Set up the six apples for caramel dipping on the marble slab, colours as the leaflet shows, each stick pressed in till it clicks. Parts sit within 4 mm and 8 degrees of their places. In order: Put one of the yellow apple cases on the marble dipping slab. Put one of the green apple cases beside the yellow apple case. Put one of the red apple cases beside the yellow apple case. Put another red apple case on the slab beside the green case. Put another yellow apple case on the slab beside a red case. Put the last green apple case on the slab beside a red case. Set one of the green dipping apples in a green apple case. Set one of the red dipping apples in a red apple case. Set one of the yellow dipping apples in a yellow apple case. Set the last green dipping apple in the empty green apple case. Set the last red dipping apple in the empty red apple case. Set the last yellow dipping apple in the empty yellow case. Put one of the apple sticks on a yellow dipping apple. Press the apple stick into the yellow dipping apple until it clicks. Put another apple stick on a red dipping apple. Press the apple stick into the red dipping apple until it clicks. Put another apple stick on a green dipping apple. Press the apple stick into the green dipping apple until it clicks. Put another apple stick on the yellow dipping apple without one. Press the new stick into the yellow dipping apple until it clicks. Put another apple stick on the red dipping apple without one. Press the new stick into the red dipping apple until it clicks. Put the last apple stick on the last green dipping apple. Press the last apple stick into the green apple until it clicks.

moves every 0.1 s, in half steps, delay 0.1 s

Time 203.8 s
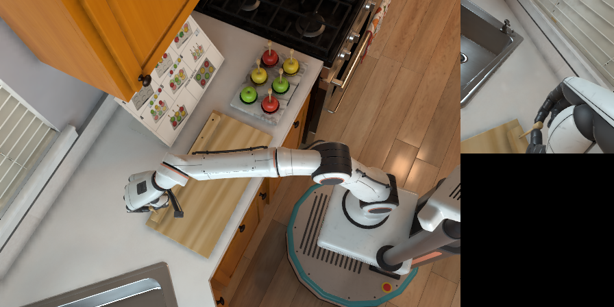C569 R408839333500600500401500485000t524549654i526579656m509562599r486557589l470556580e544770343

R504462502m500500496r500501496l500501497
R504454502m500500496r500501496l500501497
R502452501m500500496r500501496l500501497
R506454506m500500496r499501496l500501497
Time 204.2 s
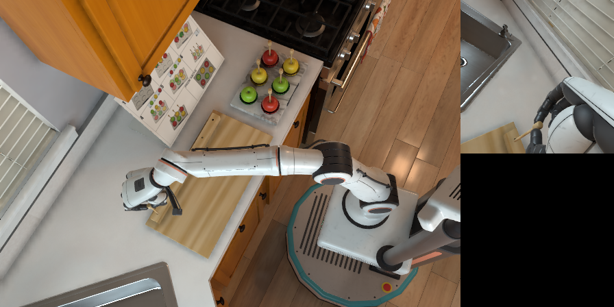C569 R408830333500600500401500485000t524550654i527578656m509562593r486558584l470557575e544770343

R525458529
R545458556m500502498r499502498l500501498
R560470578
R567488586
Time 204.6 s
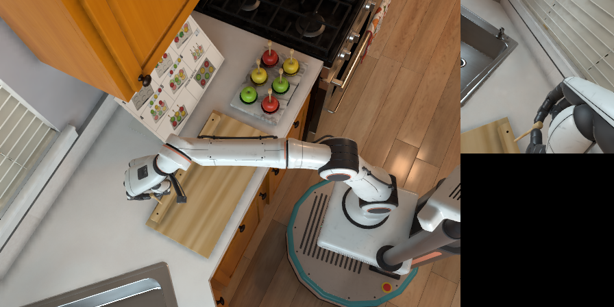C569 R415821344499600500401499485000t524550654i527578656m509564590r486560580l469559572e551766345

R569500591m500501499r500502499
R569500591
R569500591
R571498592
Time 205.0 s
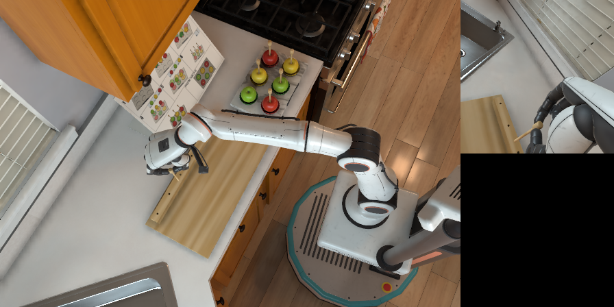C569 R428821361499600500401499485001t524550654i527578656m509564589r486561579l469559572e561762348

R572498591501500498500
R570500590
R570500590
R569500591
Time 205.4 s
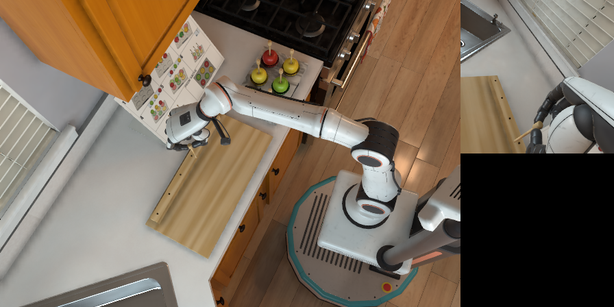C569 R444821383499600500401499485001t524550654i527578656m509565589r486561579l469559572e572759351

R569500591
R569498591
R569498591501500498500
R569500591
